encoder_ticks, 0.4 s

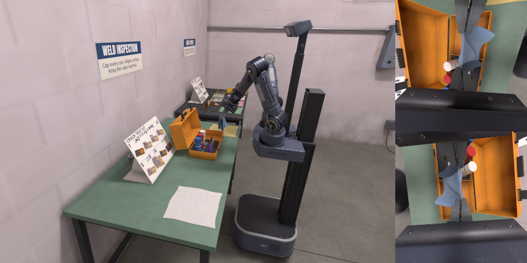R joints 41 17 56 132 -59 18 -37, 413 -111 259, 46 38 -80, 87 0 50, 2. L joints -27 29 19 119 -71 41 5, 413 -21 260, 50 -10 -86, -87 0 -50, 3. Torso joints 593. Base. Camera 202 1513 804, 23 -89 -40, -97 -26 2
2513,2245,2691,3548,1382,2248,1629,2,1743,2383,2266,3406,1246,2512,2103,3,593,0,0,2048

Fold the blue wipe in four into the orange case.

2508,2244,2688,3548,1379,2249,1634,3,1744,2382,2265,3408,1245,2509,2103,3,593,-1,-31,2048
